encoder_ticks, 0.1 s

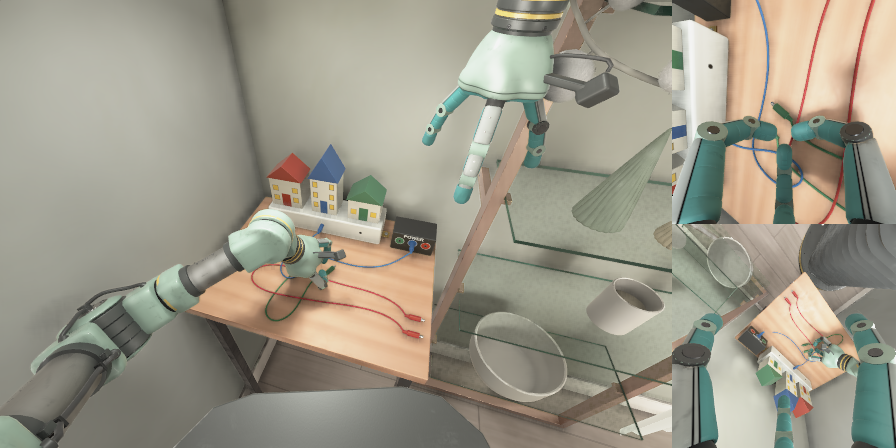R joints 124 39 -92 98 -110 133 103, 446 -206 408, 0 -1 -100, 0 100 -1, 142, tips 0 -82 147, 71 41 147, -71 41 147. L joints 52 23 -61 102 73 -92 110, 554 15 51, 38 -35 -86, -90 -34 -26, 19, tips 0 18 133, 15 -9 133, -16 -9 133. Torso joints 370. Base. Head -2 43. Camera 109 -4 610, 73 -3 -68, -4 -100 0
3457,2496,996,3161,795,3558,3218,142,0,-82,147,71,41,147,-71,41,147,2642,2307,1349,3205,2878,996,3294,19,0,18,133,15,-9,133,-16,-9,133,370,0,0,2048,2021,2534

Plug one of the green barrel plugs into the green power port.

3456,2497,997,3160,796,3557,3217,142,0,-82,147,71,41,147,-71,41,147,2640,2298,1349,3188,2870,1005,3283,19,0,18,133,15,-9,133,-16,-8,133,370,0,0,2048,2021,2534
